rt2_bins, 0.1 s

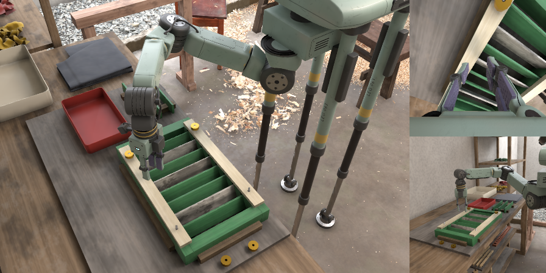R 731 53 126, 0 1 -100, -88 -47 -1, 38. Base. Camera 1007 747 981, -39 -59 -71, -83 56 0

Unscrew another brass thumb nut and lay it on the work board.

0 130 109 128 129 128 92 175 128 128 128
